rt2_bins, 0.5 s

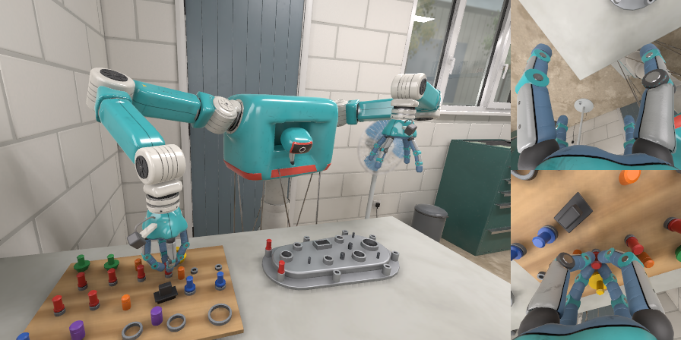R 350 -521 922, 0 0 -100, -100 -8 0, 10, tips 0 -11 123, 13 0 123, 0 12 124, -12 0 123. L 413 122 1092, 0 0 -100, 0 -100 0, 126, tips 0 73 123, 73 0 123, 0 -73 123, -73 0 123. Base. Camera 812 -593 1253, -83 49 -27, 50 86 4

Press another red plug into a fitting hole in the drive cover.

0 130 131 151 128 128 128 255 128 142 117 107 128 112 128 106 111 149 128 111 128 128 128 128 128 128 0 128 128 128 128 128 128 128 128 128 128 128 128 128 128 128
